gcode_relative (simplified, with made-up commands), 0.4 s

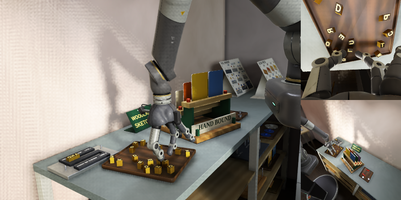R 474 -28 940, -1 -3 -100, -44 -90 4, 26, tips 0 -26 175, 30 125 157, 0 23 178, -30 122 159. Base. Camera 293 763 1297, 27 -94 -21, -96 -26 -5

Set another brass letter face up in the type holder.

G91 G1 X0.5 Y-0.7 Z-1.4 A0.0 B0.0 C-0.2 S25.8
